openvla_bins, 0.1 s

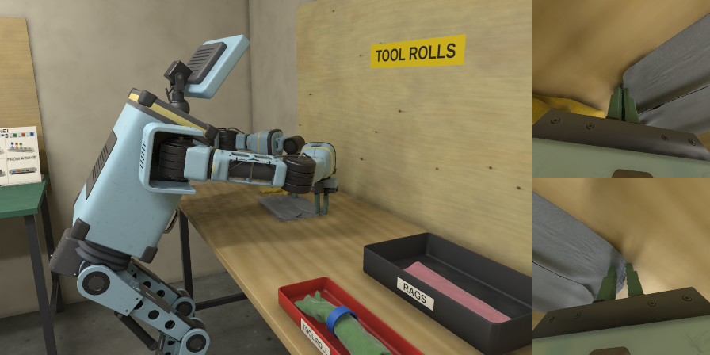R 201 119 1542, 4 97 24, 93 6 -37, 17. L 118 71 1746, 3 97 25, -43 24 -87, 2. Base. Camera 501, -2 -97 -24

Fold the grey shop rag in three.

128 128 128 128 128 128 40 128 128 128 128 128 128 8 128 128 128
